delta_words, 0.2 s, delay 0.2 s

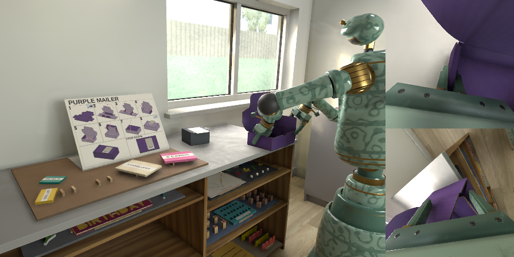R 585 353 1502, -40 88 24, 27 37 -89, 90. L 350 412 1399, -31 88 36, 75 -1 66, 9. Base. Camera 440, 0 23 97, 100 -1 0

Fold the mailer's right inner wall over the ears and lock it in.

R left 8 up 5 near 7 tipaway 8 ccw 15 tipleft 1 close 1 L right 1 down 5 tipaway 0 close 9 B500500500
